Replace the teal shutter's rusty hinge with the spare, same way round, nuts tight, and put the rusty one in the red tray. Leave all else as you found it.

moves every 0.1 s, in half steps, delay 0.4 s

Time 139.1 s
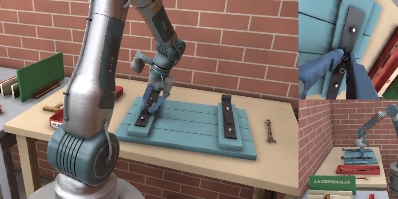C524 R500615485469595506407469518015e482497414

R499498498500500500496
hold
hold
R497492499
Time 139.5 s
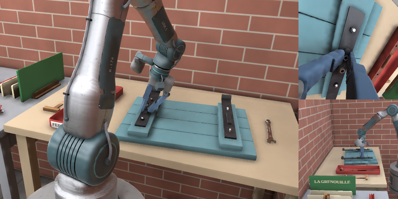C524 R500615485469595506407469518012e482497414

R497488499
R499484498
R503480497501496497500
R523466488504478494500
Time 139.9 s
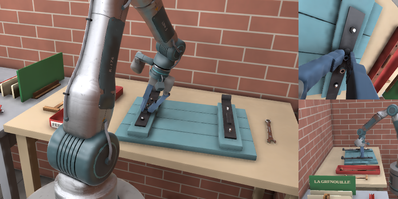C524 R500615485469595506407469518012e482497414

R547456477506456489500
R573466463508432483500
R592484457509414481500
R601494451506406480500
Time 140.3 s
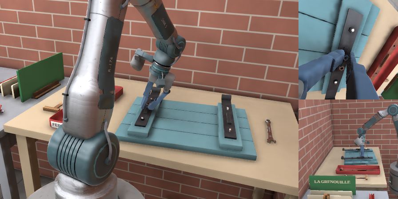C524 R500612485470595506406470515012e482497412

R603498452503404481500
R601500451499404483500
R601500451495402485500
R601498451492402486500
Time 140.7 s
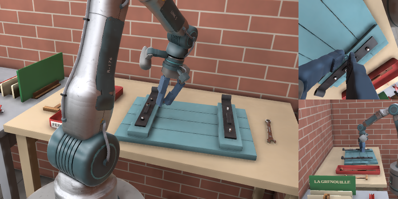C524 R517606478480598500409481464012e482496409

R601498452488402488500
R601500452485404491500
R601498451483404492500
R595502453480408496500
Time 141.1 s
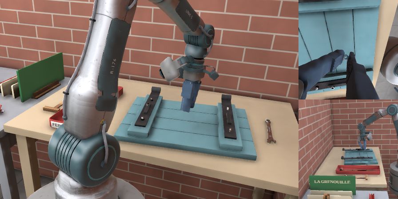C524 R539606468494599490453489412012e487497410

R587508459479416496500
R569520467481436497500
R548528476486454498500
R525526487493474499500
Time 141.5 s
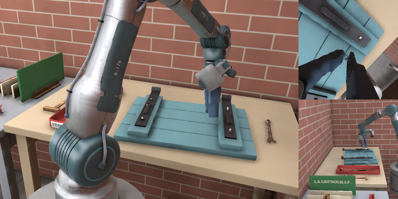C524 R560606458509598482520480404012e493499411

R506520495
R497510499
hold
hold
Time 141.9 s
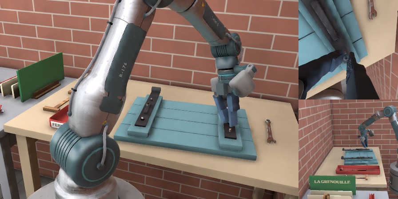C524 R574611452518595476558470424012e499501413

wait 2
R496502495
R495506494
R495508494
R498506496
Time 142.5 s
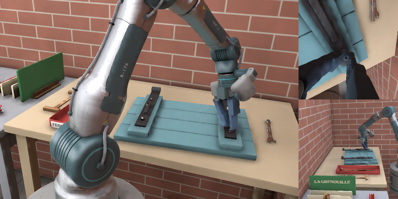C524 R574613452519595476559470425012e500502414

R499506498
R497506499
R497504499499500498500
hold
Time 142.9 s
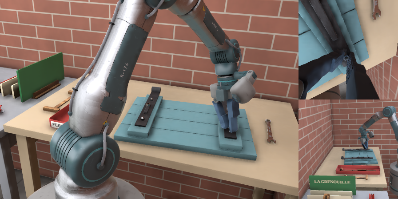C524 R574615451519595476559470425012e500502414

hold
R499500498
R499502498500504500500
R499504498500520500500
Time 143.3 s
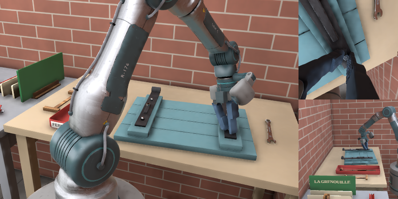C524 R574616452519595476558469425012e501503415

R497506497500544500500
R496506495500572500500
R494506496500592500500
R492506497500602500500
R492506497500604500500
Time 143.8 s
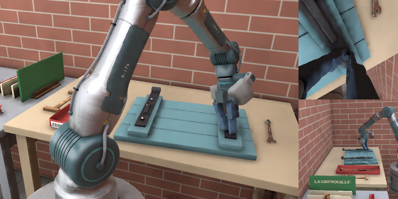C524 R573616452517595474551469420012e502503415

R491506500500604500500
R491506500500604500500
R492506501500604500500
R492506501500604500500
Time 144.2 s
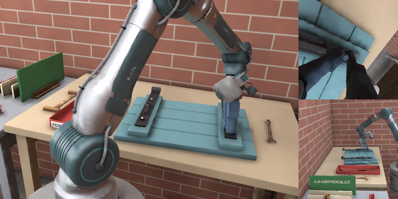C524 R572617451497595469490469405012e508507419

R493504503500604500500
R493504503500604500500
R495504504500604500500
R495506504498604501500
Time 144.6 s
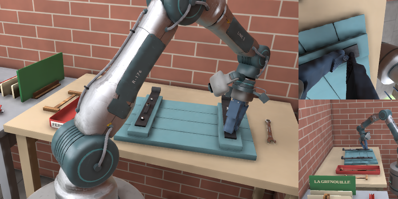C524 R571617452477595480428469438012e515511418

R498504505498604501500
R498506505500604500500
R500506504500604500500
R502506504501604502500
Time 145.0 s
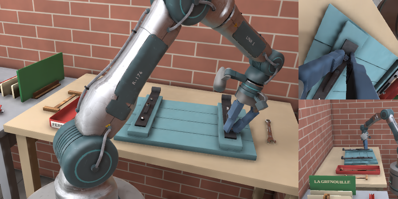C524 R570617454469595502405469504012e517510413

R502506504499604503500
R503506503498604501500
R503506501498600501500
R504506498500596500500
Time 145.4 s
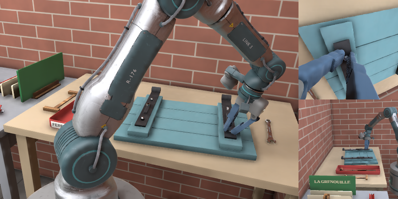C524 R571617455479595523433469568012e512505407

R502506499500590500500
R501506497501582502500
R501506497501574502500
R500506496500568500500
